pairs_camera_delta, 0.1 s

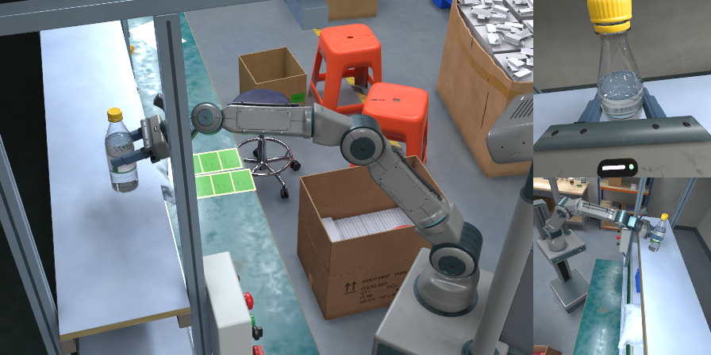R -343 -56 1583, -94 35 2, -22 -64 74, 58. Camera 2412, 0 -76 -65

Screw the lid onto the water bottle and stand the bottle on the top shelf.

position x=+0 y=+4 z=+4 rotation rx=+0.0 ry=+0.0 rz=+0.1 grip=-5
